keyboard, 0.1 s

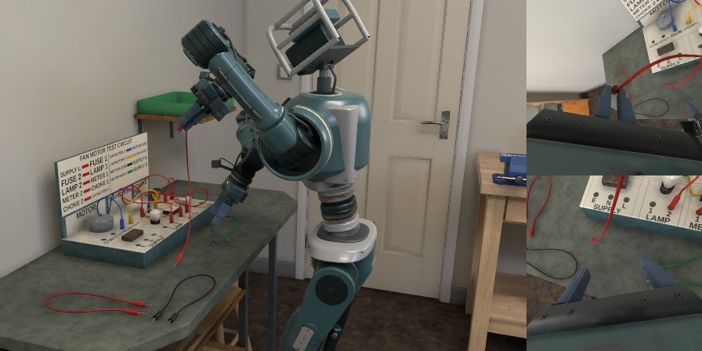R -139 569 1581, -55 83 -9, -15 0 99, 90. L -208 272 1475, -72 65 -25, 50 73 47, 11. Base. Camera 701, 0 27 96, 100 -1 0

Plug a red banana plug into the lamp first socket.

R> d1 f2 s9 L> r12 s1 x11
